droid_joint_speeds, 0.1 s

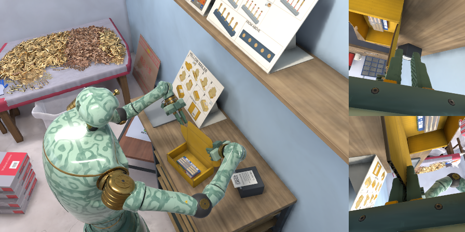R joints 70 29 -58 70 135 -93 -43, 559 -84 167, -14 75 -64, -98 -18 0, 3. L joints 41 21 -11 90 110 -114 -17, 543 150 154, 13 -75 -65, 98 18 -1, 15. Torso joints 309. Base. Camera 21 -848 1346, 30 64 -71, 89 -46 -4

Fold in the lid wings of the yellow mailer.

[0.00, 0.00, 0.00, -0.01, 0.00, 0.00, -0.01, 1.00, 0.00, 0.00, -0.01, 0.00, 0.00, 0.00, 0.00, 0.86, 0.000, 0.000, 0.000, 0.00]
